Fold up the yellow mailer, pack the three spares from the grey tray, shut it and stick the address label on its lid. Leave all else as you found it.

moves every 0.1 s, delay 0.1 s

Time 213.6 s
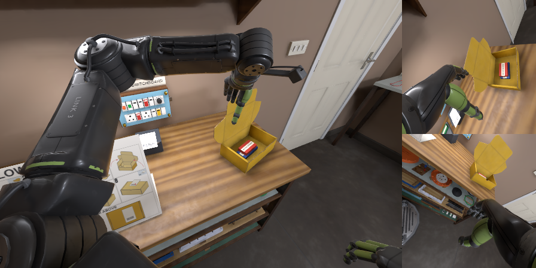C540 R589616264500600500468500595063t515508625i521586625m504586625r487586621l473588609e618557170 L526568360487599506479503402096t515512623i521395624m504394625r487394622l472397603e449525335 E531540

hold
hold
Li500499500r500499500
Lt500501500m500499500
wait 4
B497502500
B488508500
B476515500
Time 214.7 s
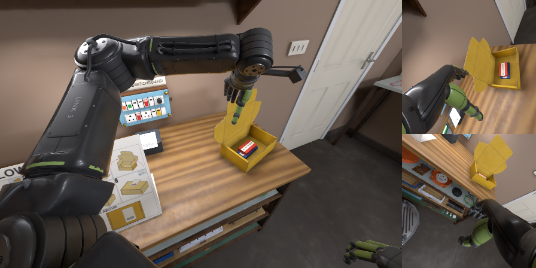C540 R589616264500600500468500595063t515508625i521586625m504586625r487586621l473588609e618557169 L526568360487599505479503402096t515513623i521394624m504394625r487393622l472397603e449525335 E531540

B465523500
B457528501
B452531501
B451532501
B455530500
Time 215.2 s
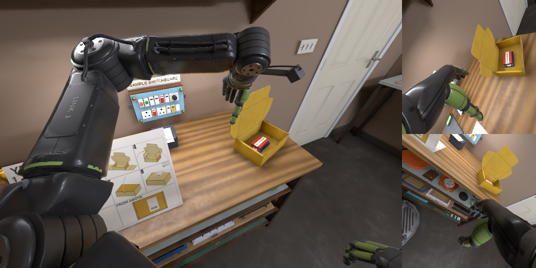C540 R588615263500600500468500595063t515508625i521586625m504586625r487586621l473588609e615557168 L524568359487599506479503402096t515513623i521394624m504394625r487393622l472397603e445525333 E531540

B462524500
L503501502 B472518500
B483511500
hold
hold
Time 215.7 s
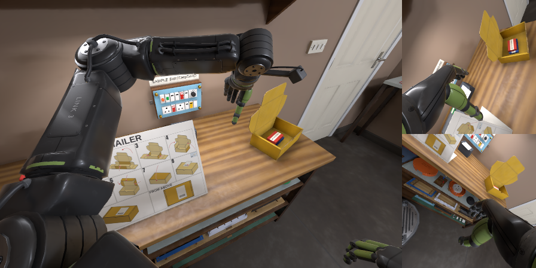C540 R590615264501600500468500595063t515508625i521586625m504586625r487586621l473588609e620558171 L526568360488599506479503402096t515513623i521394624m504394625r487393622l472397603e451526336 E531540

hold
hold
hold
hold
hold
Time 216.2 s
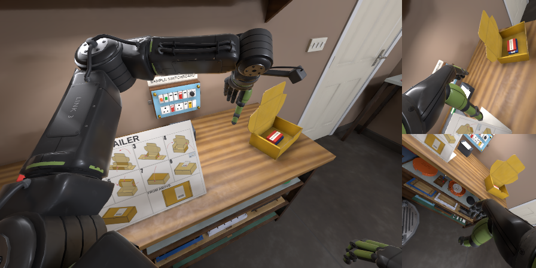C540 R589616264500600500468500595063t515508625i521586625m504586625r487586621l473588609e617557169 L525569360487599505479502402096t515513623i521394624m504394625r487393622l472397603e448525334 E531540

hold
hold
L476499512500497500500t500489501i500509501m500510500r500510500l500508504
L452499523500494499500t500486501i500512501m500512500r500512500l500510505
L441499527500493498500t500486501i500514500m500512500r500511500l500510505
